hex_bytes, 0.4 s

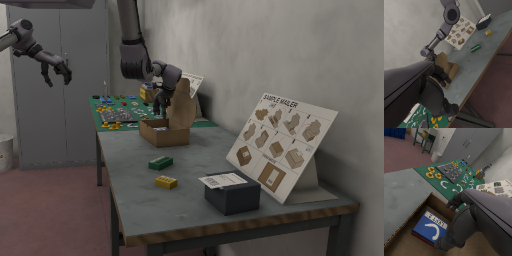R -141 303 1579, 0 100 1, -45 -1 90, 78, tips 15 0 124, 25 93 126, 5 94 125, -11 40 66, -27 37 59. L -551 150 1413, 18 97 17, -98 18 3, 52, tips 15 -13 124, 24 -80 126, 5 -81 125, -11 -40 67, -27 -37 59. Base. Camera 420, 1 23 97, 100 -3 0

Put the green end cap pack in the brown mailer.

81B7BF7B78007FF7E434D7FF81A8007FF7EE8008007DD800800800800800800800800800800800800800754800800800800800800800800800800800800800800800800800800
